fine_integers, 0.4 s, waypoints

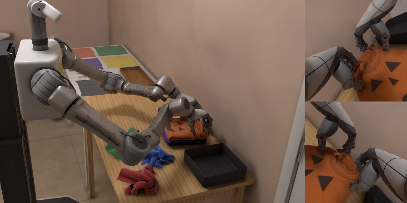R 767 -98 866, 23 7 -97, 88 40 24, 59, tips 12 13 134, 25 89 136, 7 89 136, -11 89 131. L 760 9 867, 22 -7 -97, -89 40 -23, 59, tips 12 -13 134, 25 -88 135, 6 -88 136, -12 -89 131. Base. Camera 157 -1492 1747, 23 87 -44, 97 -24 4
76748,-9763,86554,16161,24974,2752,5946,1242,1307,13411,2488,8884,13560,674,8861,13560,-1150,8931,13148,76006,857,86676,-16208,24999,-2727,5936,1239,-1289,13412,2462,-8845,13533,633,-8844,13550,-1170,-8941,13141,0,0,0

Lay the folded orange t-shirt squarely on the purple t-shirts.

76983,-9838,88131,16160,24969,2753,6170,1233,1154,13412,2484,8905,13561,675,8978,13559,-1150,9047,13148,76192,838,88248,-16204,24998,-2732,6209,1254,-1233,13412,2462,-8952,13533,633,-9001,13550,-1157,-9069,13141,15,-12,0
